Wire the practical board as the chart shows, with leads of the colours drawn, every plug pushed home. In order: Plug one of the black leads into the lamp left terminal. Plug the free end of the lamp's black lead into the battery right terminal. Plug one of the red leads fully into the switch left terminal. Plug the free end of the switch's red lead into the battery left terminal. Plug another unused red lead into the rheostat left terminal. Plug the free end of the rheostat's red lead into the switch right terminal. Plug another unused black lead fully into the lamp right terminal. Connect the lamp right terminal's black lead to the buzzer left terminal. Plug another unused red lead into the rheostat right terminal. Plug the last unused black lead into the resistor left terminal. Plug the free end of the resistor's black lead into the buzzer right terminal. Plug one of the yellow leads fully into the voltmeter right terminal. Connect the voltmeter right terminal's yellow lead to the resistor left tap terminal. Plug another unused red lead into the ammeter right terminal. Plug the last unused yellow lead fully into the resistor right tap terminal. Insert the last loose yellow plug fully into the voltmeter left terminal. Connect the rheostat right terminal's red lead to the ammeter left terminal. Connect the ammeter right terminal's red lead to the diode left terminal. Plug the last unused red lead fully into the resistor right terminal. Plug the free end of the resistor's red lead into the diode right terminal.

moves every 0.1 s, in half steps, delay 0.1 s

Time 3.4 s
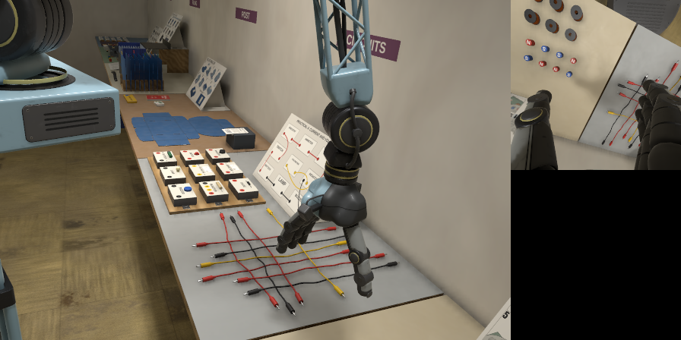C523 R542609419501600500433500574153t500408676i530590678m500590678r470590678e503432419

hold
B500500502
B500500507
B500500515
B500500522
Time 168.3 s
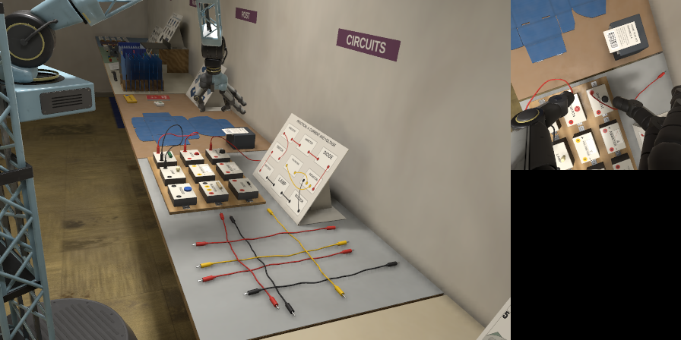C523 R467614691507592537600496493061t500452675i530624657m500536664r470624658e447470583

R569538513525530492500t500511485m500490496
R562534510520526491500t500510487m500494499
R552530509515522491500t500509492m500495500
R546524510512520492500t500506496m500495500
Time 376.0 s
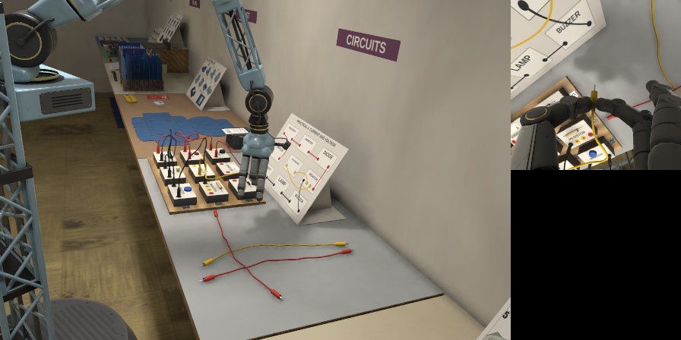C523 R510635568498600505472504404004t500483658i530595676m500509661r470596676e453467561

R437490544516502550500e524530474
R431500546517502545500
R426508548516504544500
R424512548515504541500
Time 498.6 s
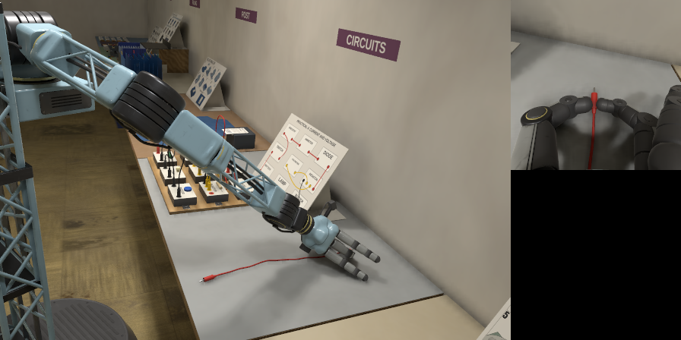C523 R580666517578557524540485409005t500483658i530623659m500510661r470623659e448552461

Rt500511493i500497503m500482488r500497503
Rt500516490i500493506m500476482r500493506
Ri500492506r500490508
Rt500517490i500492506m500475482
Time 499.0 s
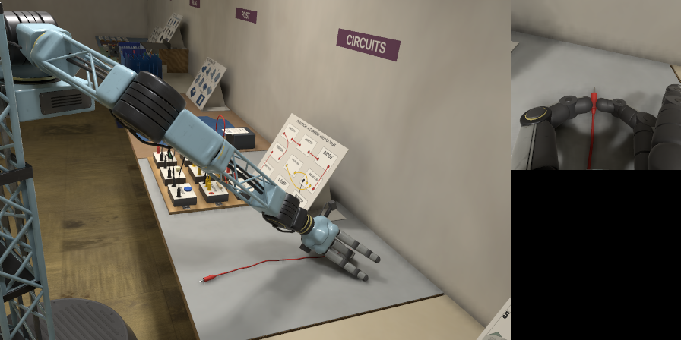C523 R581666516578557524539484409004t500482658i530618663m500510660r470622660e448552461

Ri500493505r500490508
Ri500493505
R500512500
R500506500i500497502r500489508
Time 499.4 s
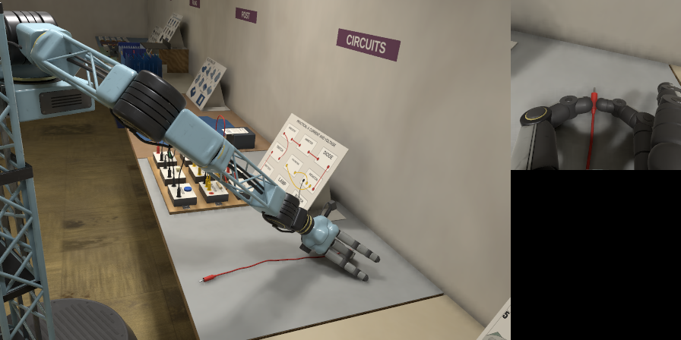C523 R581666516579557523539483409004t500483658i530609670m500510660r470619662e448552461

R500494503504498501500i500500499
R498474506507504504500
R494450511511512506500i500499501
R488432511512520510500i500493504r500492505
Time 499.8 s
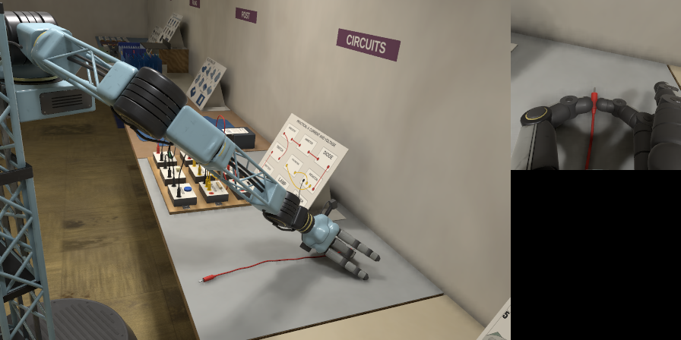C523 R580663516578558522537486408004t500483658i530607670m500510661r470611668e449545461

R481426510513524513500i500494504r500493504
R473426511510530513500i500501499
R463430511509532515500r500495503
R456432513506534515500r500495502
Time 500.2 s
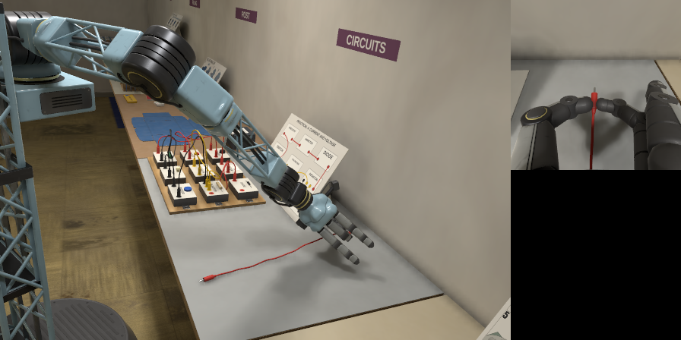C523 R576648519577562513519497402004t500483658i530600675m500510661r470603673e453521467

R447434511503534518500
R439436512499534520500
R432436514499536520500r500496502
R426436517499538523500
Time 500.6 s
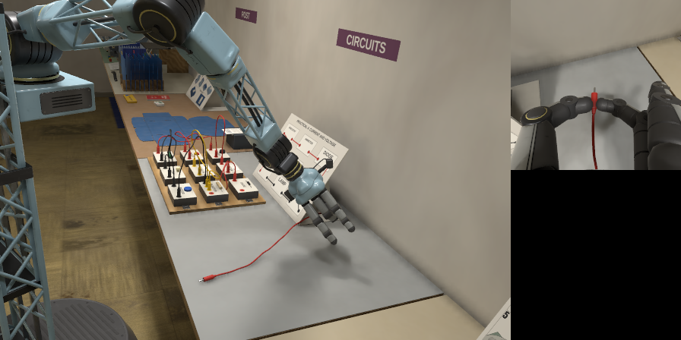C523 R564635521571571497495501400004t500483658i530603674m500510661r470599674e455495481

R425440519501536524500
R426450524501528527500
R427462528504522529500e485414578
R429474535506518531500e483442543
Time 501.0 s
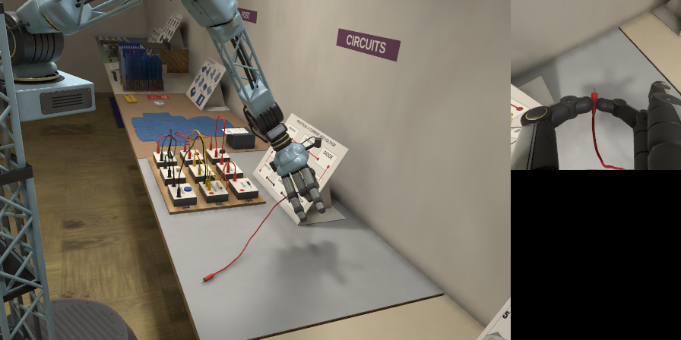C523 R548624525556581485473501404004t500483658i530603674m500510661r470595676e453473497

R430486541507514532500e484476497
R426494545510510535500e486504460
R420494550512508539500e489518447
R413498558514506543500e494524451
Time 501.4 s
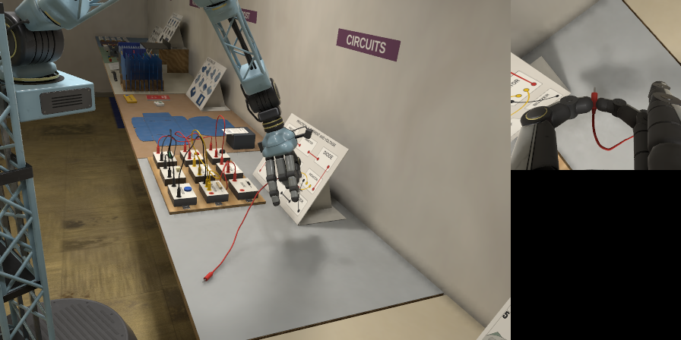C523 R533621534536592486464500407004t500483658i530603674m500510661r470595676e450472492

R412506562517506545500e501542446
R415514559520506545500e508560447
R420524553521506546500
R423530553521506546500
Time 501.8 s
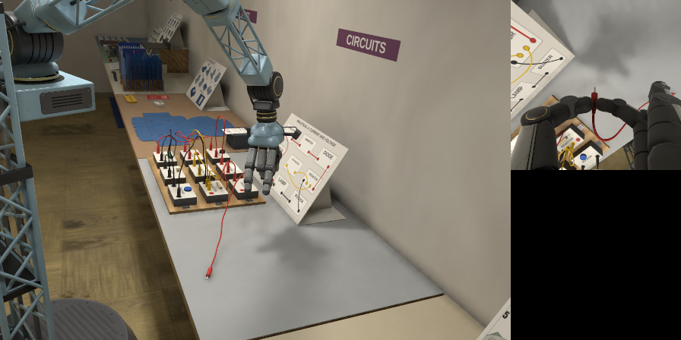C523 R515623547507600497460500409004t500483658i530603674m500510661r470595676e451482483

R427536554520506548500
R428540552523506548500
R428542552524506546500
R425542553521508543500
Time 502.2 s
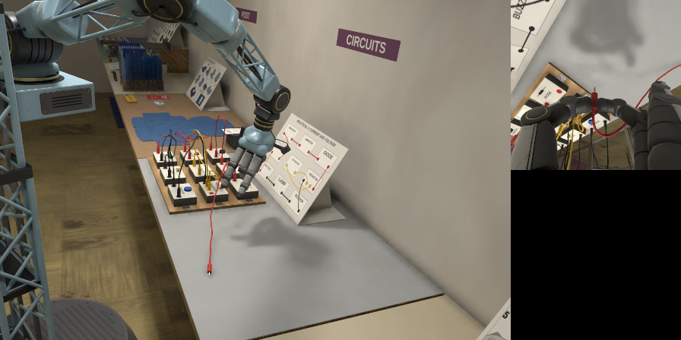C523 R499631558475596513455500411004t500483658i530603674m500510661r470595676e455501477

R424540557521512538500
R423540558517516532500
R426538555514518524500
R433536553512518517500
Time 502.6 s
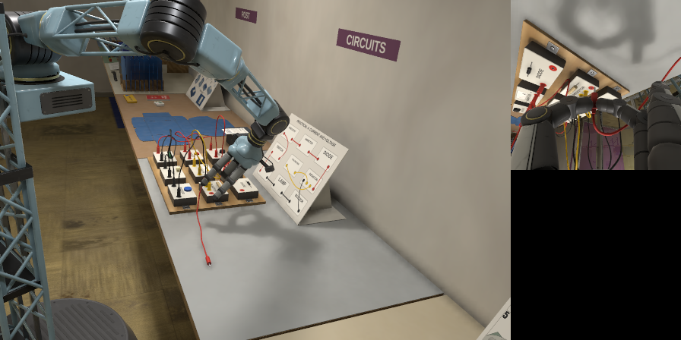C523 R483639570454584528447500415004t500483658i530603674m500510661r470595676e457518474

R446534544508516512500
R463530529505512507500
R479524516503508503500
R492516506t500514492i500504497m500478486r500498501
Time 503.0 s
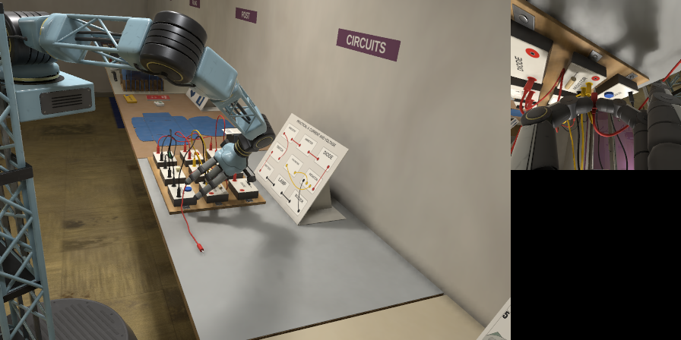C523 R473646579452579537439500421004t500483658i530603674m500510661r470595676e458525473

R497508500t500511494i500503498m500483490r500496501
Rt500509495m500486492r500497501
Ri500505497r500499500
Rr500502499
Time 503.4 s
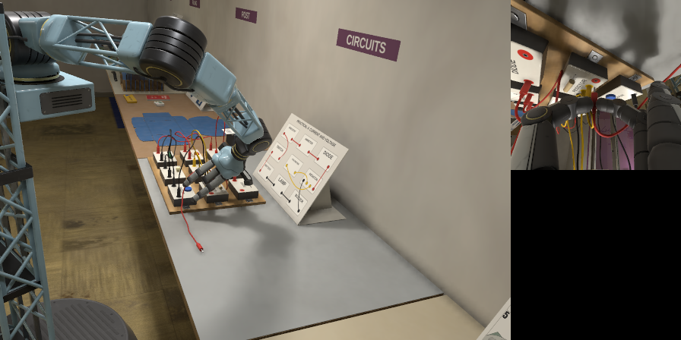C523 R473648579452579538438500422004t500483658i530601674m500510661r470592678e457526473

hold
R500502500502500501500
R501508498500500503500
R503514497499500504500i500503498r500501500
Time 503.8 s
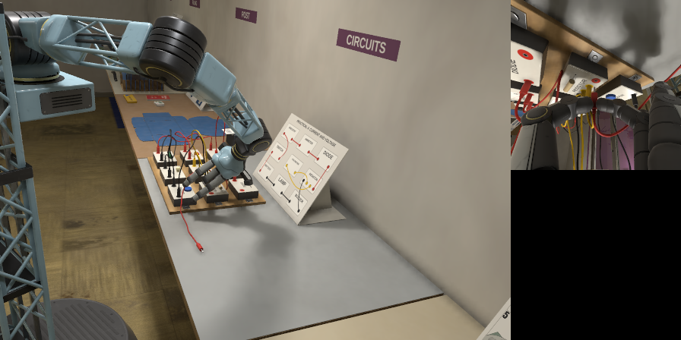C523 R472648579452579539438500422004t500483658i530605672m500510661r470593677e457527473

R503512497
R500508497
hold
hold
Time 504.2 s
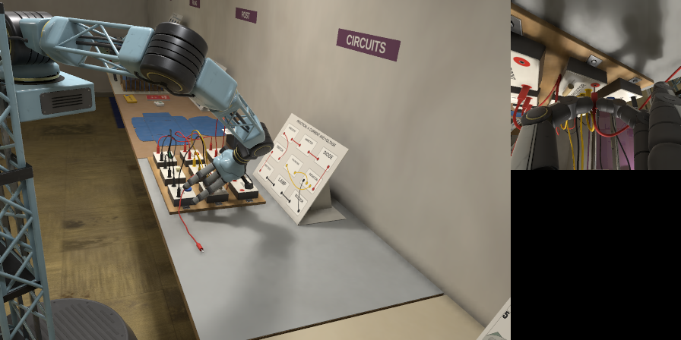C523 R473650579450578538438499422004t500483658i530606672m500510661r470594677e458529473

R499508502
R499512502
R500514500
R500510500
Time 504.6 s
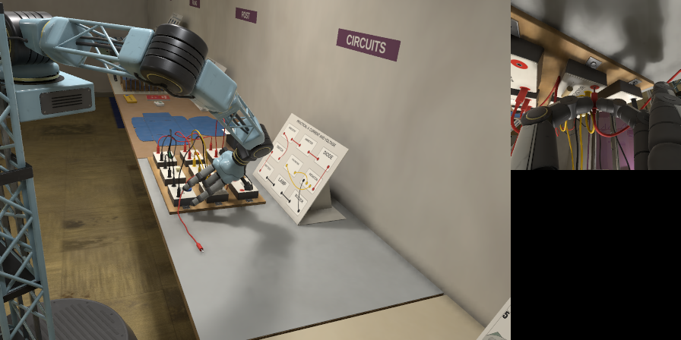C523 R473652579450578538438499422004t500483658i530606672m500510661r470594677e458530473

Rt500511495m500483490
R499506502t500512493m500481488
Rt500514492m500478486
Rt500515491m500476484
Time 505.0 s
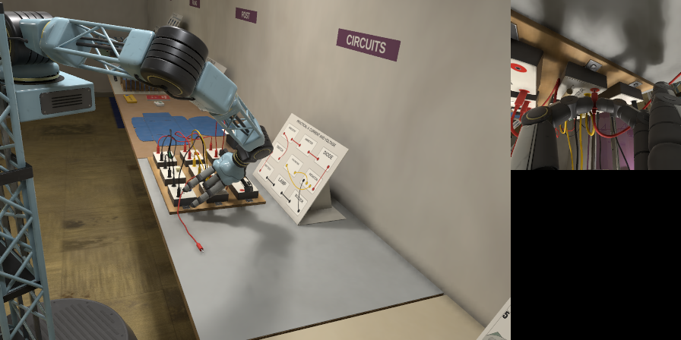C523 R473653579450578538438499422004t500483658i530606672m500511661r470594677e458530474

Rt500517489m500473480
hold
R499506502
R499510502
R499516502
R496518502
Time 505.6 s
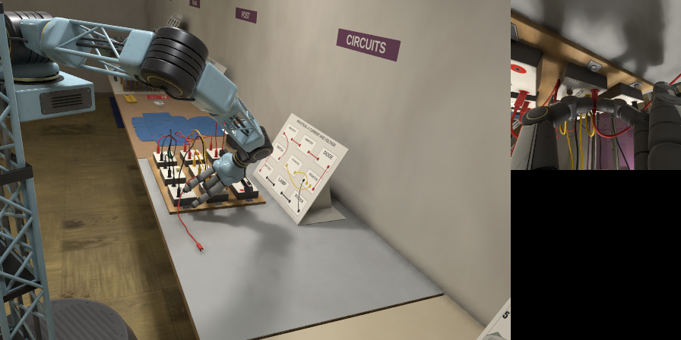C523 R473653579450578538438499422004t500484658i530606672m500511661r470594677e458531474

R496520502
hold
R499512502
hold
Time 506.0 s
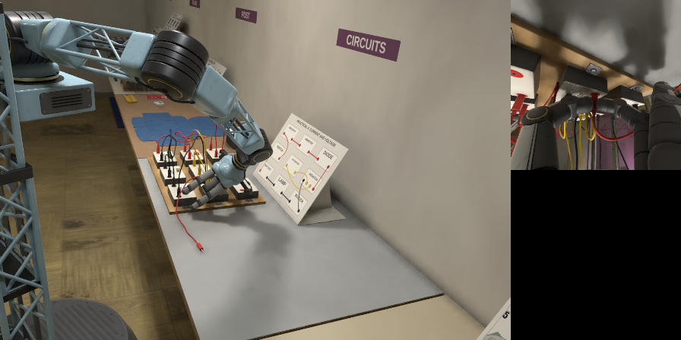C523 R473655579450578538438499422004t500484658i530606672m500511661r470594677e458532474

hold
hold
R499508502t500509495i500501499m500485492
R499506502t500500501i500501500m500499500
Rt500499500m500501500
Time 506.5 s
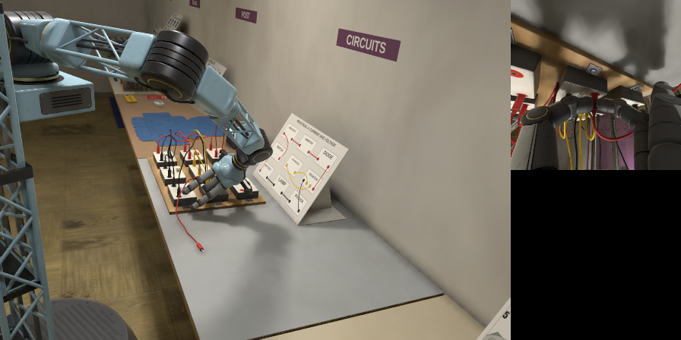C523 R473655579450578538438499422004t500483658i530604673m500511661r470594677e458532474

Ri500501499
Rt500498500
Rt500498500i500499501m500502500
Rt500495500i500498502m500505500
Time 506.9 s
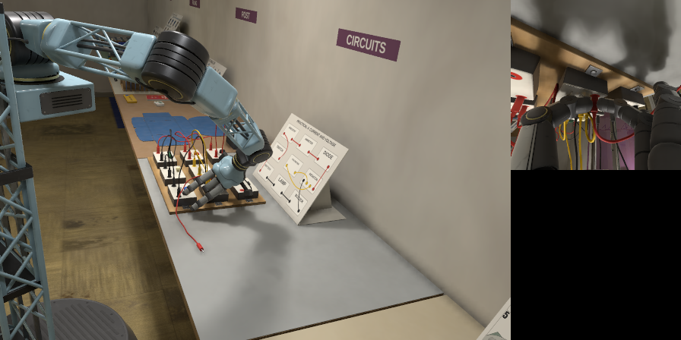C523 R473656579450578538438499422007t500482659i530605672m500512661r470594677e459533474

R499496502i500499501m500506500
R496482502t500498500i500505497r500507497
R495466503t500501500i500510493r500517491
R493464505i500515489m500500499r500517490
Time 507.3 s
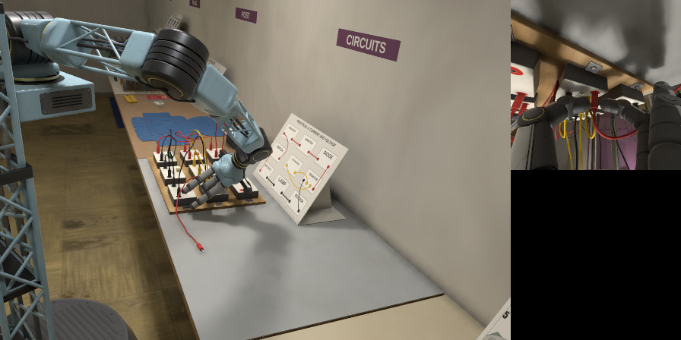C523 R472652579450578538438499422016t500479658i530608670m500517661r470601674e458530474

R493474505r500516490
Rt500501500i500508494r500514490
R499496502t500501499i500505495r500513490
Rt500501499i500505495r500508492
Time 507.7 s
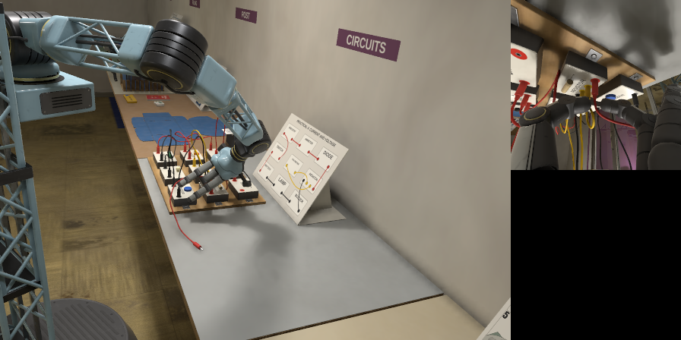C523 R471649580450578538438499422014t500480658i530619662m500517660r470620661e458527473

Ri500505495
Rt500501500
Rt500502500i500502498m500498500r500504497
Rt500505500m500495500
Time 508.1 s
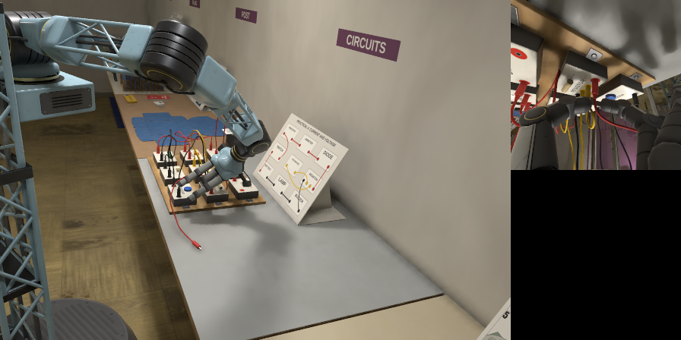C523 R471649580450578538438499422012t500481658i530624657m500517660r470621661e458527473

hold
Rt500504500m500495500
Rt500503500m500495500
Rt500503500m500495500
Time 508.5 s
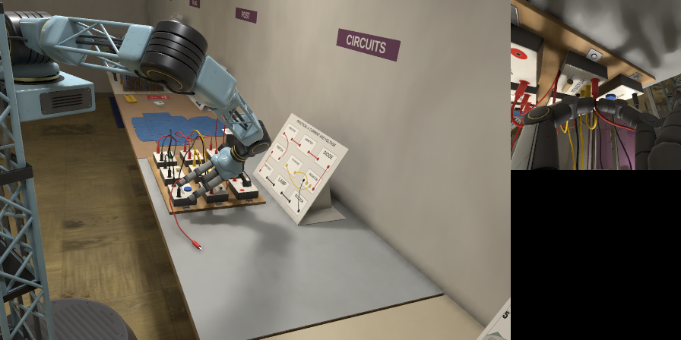C523 R471649580450578538438499422002t500486658i530624657m500511660r470624657e458527473

Rt500504500m500495500
Rt500504500m500494500
R500500500t500501499m500497498
Rt500508495i500498502m500487492r500497503
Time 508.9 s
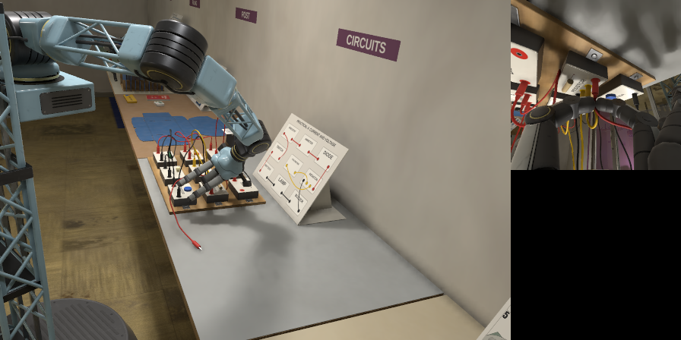C523 R471648580450578538438499422000t500487659i530624657m500509661r470624657e458527473

Rt500514491i500495504m500478485r500493506
Rt500517489i500493506m500474481r500493506
Ri500492506r500492506
Ri500492506r500492506
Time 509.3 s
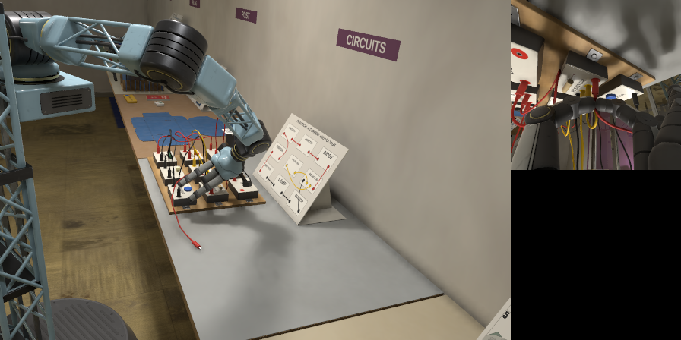C523 R471648580450578538438499422000t500487658i530618662m500509661r470617664e458527473

R500502500i500492506r500492506
R500508500i500492505r500492505
R500514503i500492505r500492505
R500522503i500492505
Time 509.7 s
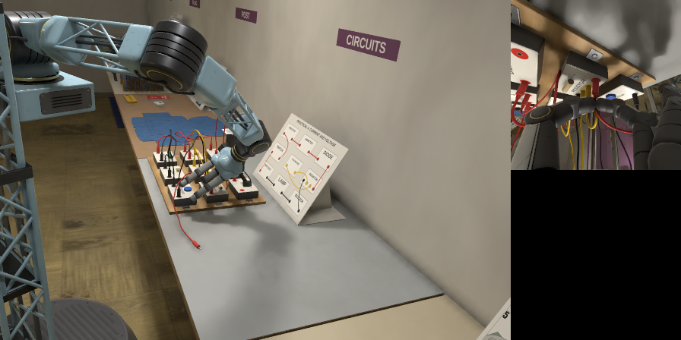C523 R471649580450578538438499422000t500487658i530608669m500509661r470607671e458528474

R499528502i500493504r500494504
R499530502i500493504r500495503
R500530500i500493504
R500526497i500494503m500474484r500499500
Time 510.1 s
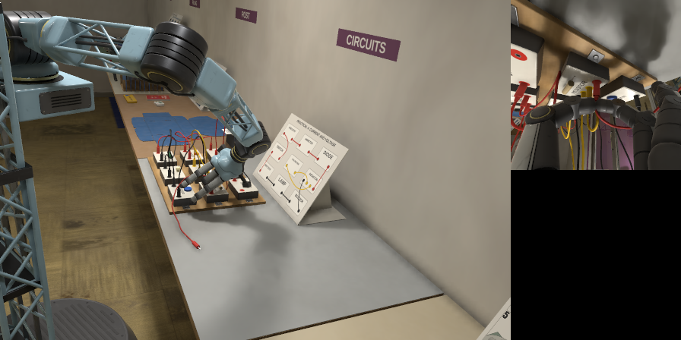C523 R471650581451578538438499422000t500489656i530600674m500509658r470601674e458529474

Ri500495503r500499500
hold
Rr500497501
hold
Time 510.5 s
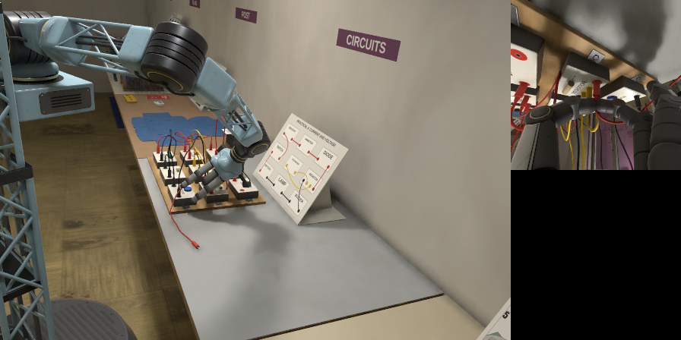C523 R471650581451578538438499422000t500488656i530595676m500508658r470599674e458528474

Rr500496501
hold
hold
hold
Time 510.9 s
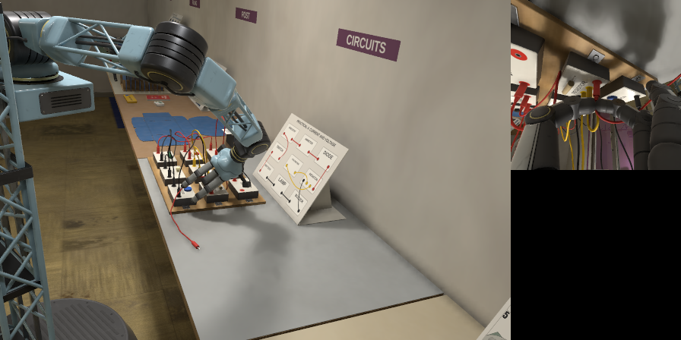C523 R471650581451578538438499422000t500488656i530595676m500508658r470595676e458528474

hold
R501516496r500499501
R501508496t500510496i500504498m500481492r500504499
R501508498t500491510i500516491m500504508r500514493
R501508498t500472516i500517491m500529516r500525484
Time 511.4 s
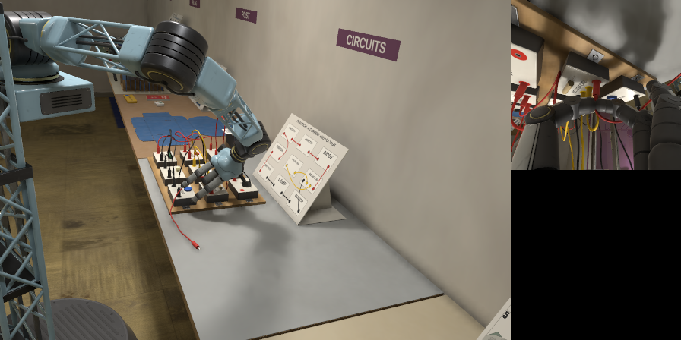C523 R471649581451578538438499422000t500488658i530600674m500508661r470600674e458528474

Rt500466516i500524484m500538516r500522485
Rt500469510i500514489m500535510r500515488
Rt500484504i500507494m500517503r500508493
R500498500i500505496m500505500
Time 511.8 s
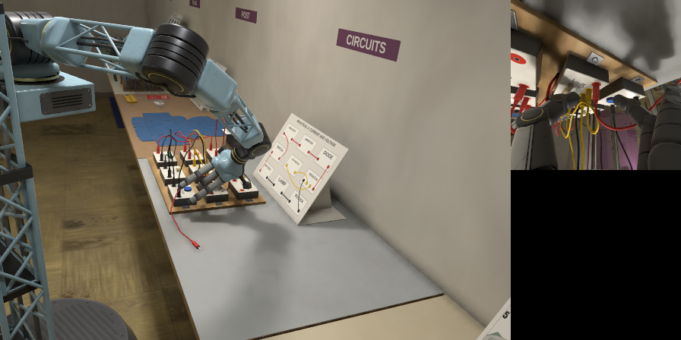C523 R471651580450578538438499422069t500454675i530618663m500546677r470622658e458529474

R503494497i500503497r500502499
R509488495t500499498i500505496m500499500r500501500
R515476489t500499499i500505496
R521466484i500505496
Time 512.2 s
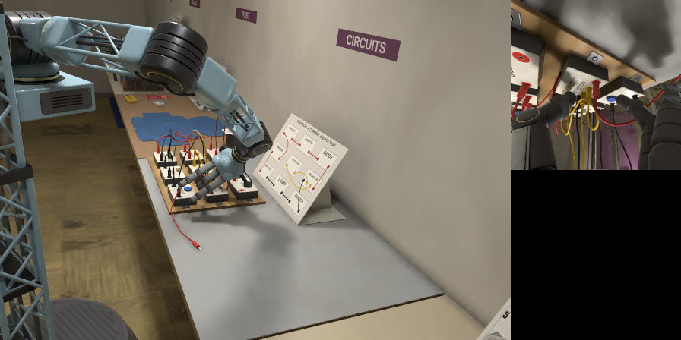C523 R473648579450578538438499422070t500453674i530621661m500546677r470625657e458527473

R527458473497500497500i500504496
R531456463492500491500
R529458446485500480500i500502498
R525464435477500471500i500505496
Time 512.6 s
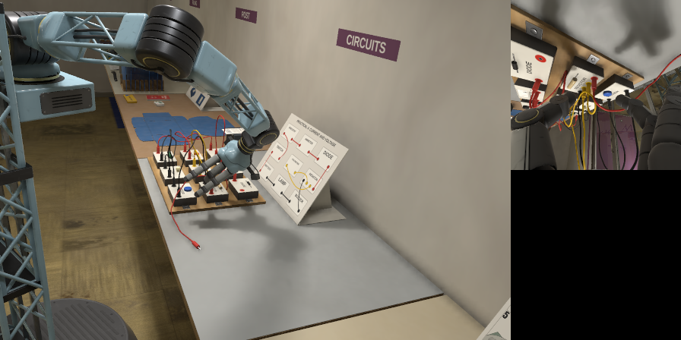C523 R479639571456583534438499422070t500452674i530621660m500546677r470625657e455515471

R519472427471498463500e471386497
R511478426468498458500i500502498e466404490
R503486430469500456500e467406502
R496492439470500457500e479392537
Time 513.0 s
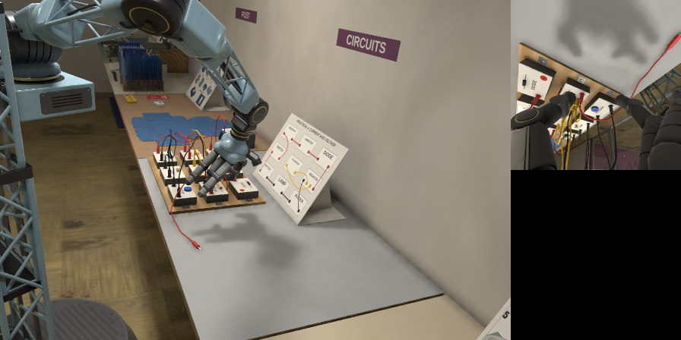C523 R482635555482597514438500422070t500452674i530625657m500546677r470625657e448494470

R491496448469498459500e490388569
R486500457471498463500e498404578
R482504462476500467500e503434572
R481506466477500468500e508462556
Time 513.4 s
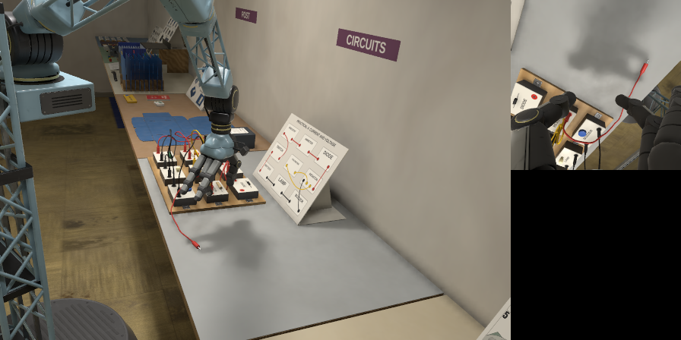C523 R480634545509599495438502421070t500452674i530625657m500546677r470625657e447475483

R480508468477500468500
R478508467476500467500
R478510464475500464500
R478512464474500463500e540544533
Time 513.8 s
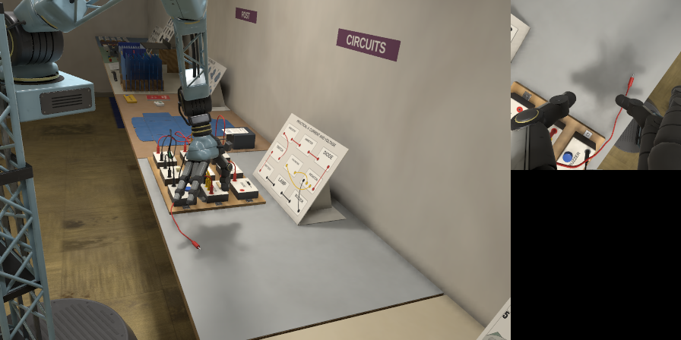C523 R477636537532593479439503421070t500452674i530625657m500546677r470625657e450476488

R472516459468500463500
R466520456464502462500
R455528457460504467500
R446536458456506474500
